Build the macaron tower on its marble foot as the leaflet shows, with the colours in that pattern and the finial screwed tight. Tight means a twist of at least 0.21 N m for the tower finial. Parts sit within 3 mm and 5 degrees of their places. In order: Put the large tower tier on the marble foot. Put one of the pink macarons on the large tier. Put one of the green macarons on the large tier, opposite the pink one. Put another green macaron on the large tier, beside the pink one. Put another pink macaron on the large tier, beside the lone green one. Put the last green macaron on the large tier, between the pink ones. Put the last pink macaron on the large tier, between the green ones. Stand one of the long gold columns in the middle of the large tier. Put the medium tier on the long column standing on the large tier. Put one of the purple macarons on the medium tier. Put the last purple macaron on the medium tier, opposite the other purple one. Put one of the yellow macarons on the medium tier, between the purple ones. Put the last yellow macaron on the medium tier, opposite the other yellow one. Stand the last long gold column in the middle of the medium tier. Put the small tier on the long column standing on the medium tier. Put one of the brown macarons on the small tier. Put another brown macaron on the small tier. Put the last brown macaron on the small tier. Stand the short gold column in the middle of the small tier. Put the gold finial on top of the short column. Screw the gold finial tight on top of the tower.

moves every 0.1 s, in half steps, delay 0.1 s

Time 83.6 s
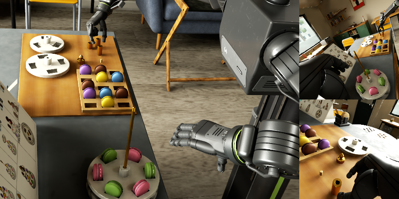C535 R474688609525590464418500443020t513517604i513562605m505537562r492534555l482533550e544619617 L544628394496593536579525444081t513510603i518411604m503410605r489410602l476412586e630620378

R515528477
R513520485
R509510490
hold
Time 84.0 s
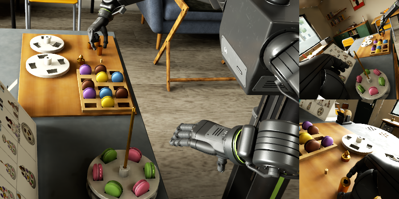C535 R476692605525590464418500443020t513517604i513562605m505537562r492534555l482533550e545620618 L544628394496593536579525444081t513510603i518411604m503410605r489410602l476412586e630620378

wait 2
Rt500503500i500497500
Rt500505500i500495500
hold
Rt500504500i500495500
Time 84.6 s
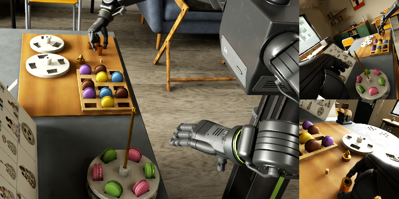C535 R476692605525590464418500443017t513519604i513560605m505537562r492534555l482533550e545620618 L544628394496593536579525444081t513510603i518411604m503410605r489410602l476412586e630620378

Rt500504500i500495500
Rt500504500i500495500
Rt500504500i500495500
Rt500504500i500494500
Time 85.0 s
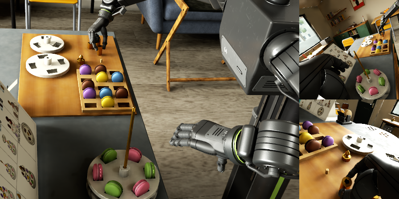C535 R476692605525590464418500443009t513524604i513554606m505537562r492534555l482533550e545620618 L544628394496593536579525444081t513510603i518411604m503410605r489410602l476412586e630620378

Rt500502499i500497499
Rt501506498i501493497m500500498r500500498l501501498
R502496500t500506498m500500497
R502482500t500508498i501492498r500500497
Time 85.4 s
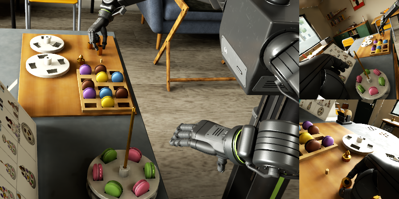C535 R476692605525590464418500443007t513525604i513552605m505537561r492534554l482533549e545620618 L544628394496593536579525444081t513510603i518411604m503410605r489410602l476412586e630620378

R502460498i501493499m500500497l500500498
R503430484500496498500r500500498l500500498
R508408464498492498500t501507499m500500497r500500498
R516402427498488498500
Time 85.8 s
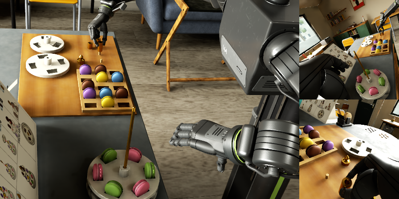C535 R476686604525590464418500442007t512525604i513552606m505537558r492534552l482533547e547617619 L544628395496593536579525443081t513510603i518411604m503410605r489410602l476412586e630620378

R524408391496484496500r500501498l500500498
R528420361494484496500
R531430348494484496500
R533436340494486496500
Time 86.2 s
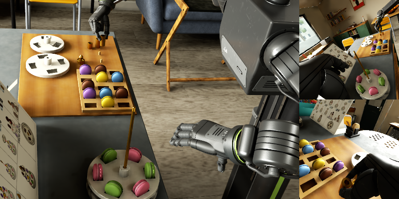C535 R479672587530589465423501436007t512525605i513552606m505537556r492535550l482533545e552611622 L544628394496593536579525444081t513510603i518411604m503410605r489410602l476412586e630620378

R534440338494486496500
R536444336494488496500e478496493
R536446336494488498500e467498488
R536446336494490498500
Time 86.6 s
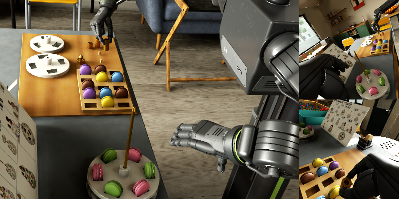C535 R485663562535587466428501431007t512525605i513552606m505537556r492535550l482533545e552609622 L544628394496593536579525443081t513510603i518411604m503410605r489410602l476412586e630620378

R536446336496490498500
R536446336496492498500
R536446336498492498500
R534446336498494500500
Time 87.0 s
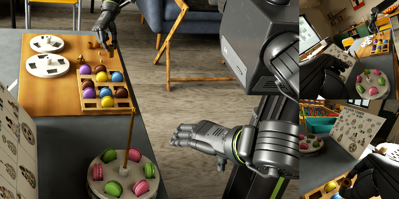C535 R490654536537587467432502427007t512525605i513552606m505537556r492535550l482533545e545610619 L544628394496593536579525444081t513510603i518411604m503410605r489410602l476412586e630620378

R534444336498494500500t502507498l500501500e408500434
R536444336e404492424
R536444338498496502500
R536446338
